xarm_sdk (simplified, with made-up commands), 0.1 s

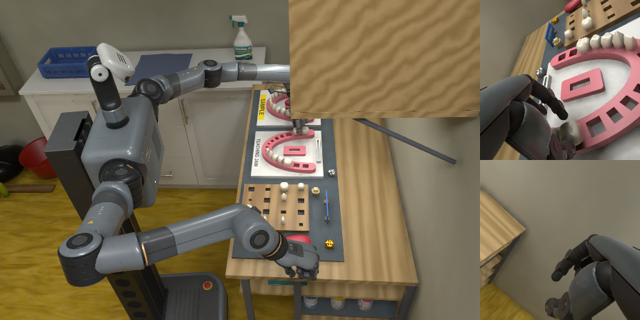R 541 -429 330, 0 -1 -100, 100 -1 0, 13, tips 17 26 123, 25 66 125, 6 44 75, -13 40 67. L 625 429 78, 2 0 -100, -32 95 -1, 18, tips 16 -22 123, 25 -69 125, 6 -45 63, -14 -43 57. Camera 473 -1008 1270, -6 73 -69, 100 -1 -9
right.set_servo_cartesian([540.6, -428.6, 330.0, -179.8, 0.4, 89.7])
right.set_gripper_position(112)
right.move_thumb(16.6, 26.0, 123.3)
right.move_index(25.3, 66.5, 125.2)
right.move_middle(5.6, 43.9, 74.7)
right.move_ring(-13.1, 40.4, 66.8)
left.set_servo_cartesian([625.1, 429.1, 77.5, -179.7, 0.9, -161.2])
left.set_gripper_position(160)
left.move_thumb(15.9, -22.4, 123.4)
left.move_index(25.5, -68.7, 124.5)
left.move_middle(5.6, -45.1, 63.4)
left.move_ring(-13.6, -42.8, 56.5)

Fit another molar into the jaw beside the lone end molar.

right.set_servo_cartesian([539.9, -428.8, 330.2, -179.7, 0.5, 89.7])
right.set_gripper_position(115)
right.move_thumb(16.8, 25.3, 123.4)
right.move_index(25.4, 66.5, 125.2)
right.move_middle(5.6, 43.2, 74.3)
right.move_ring(-13.1, 40.4, 66.9)
left.set_servo_cartesian([625.9, 413.7, 113.3, -179.7, 0.9, -160.7])
left.set_gripper_position(219)
left.move_thumb(15.9, -17.9, 123.4)
left.move_index(25.5, -74.1, 124.6)
left.move_middle(5.6, -44.1, 68.4)
left.move_ring(-13.6, -41.8, 61.5)
